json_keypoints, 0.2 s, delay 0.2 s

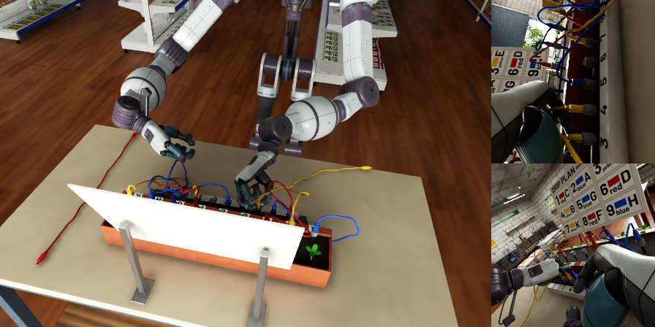R 771 -212 150, -31 85 -42, 94 34 1, 12, tips 24 35 133, 26 81 135, 8 54 93. L 900 26 69, 57 40 -72, -68 72 -13, 1, tips 23 -40 133, 28 -66 136, 9 -56 79. Base. Camera 1589 101 861, -74 -13 -66, -21 98 4
{"right": {"points": [808.4, -314.2, 200.1, 756.2, -217.4, 149.4, 786.6, -206.3, 149.6], "thumb": [23.9, 34.8, 133.4], "index": [26.0, 81.0, 135.1], "middle": [8.4, 54.0, 92.6]}, "left": {"points": [831.9, -22.4, 155.0, 893.1, 33.5, 67.6, 907.3, 18.4, 70.4], "thumb": [22.7, -39.7, 133.3], "index": [27.9, -65.7, 135.9], "middle": [8.5, -56.4, 78.9]}, "base": [0.0, 0.0, 0.000]}

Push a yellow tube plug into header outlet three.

{"right": {"points": [807.6, -314.1, 199.2, 755.3, -217.3, 148.6, 786.0, -206.2, 148.7], "thumb": [24.1, 34.1, 133.1], "index": [26.0, 81.2, 135.0], "middle": [8.4, 54.0, 92.8]}, "left": {"points": [831.2, -22.2, 155.8, 889.0, 37.0, 67.6, 909.6, 15.0, 71.5], "thumb": [23.9, -37.2, 133.4], "index": [25.6, -80.8, 134.8], "middle": [8.5, -55.2, 92.2]}, "base": [0.0, -0.1, 0.000]}
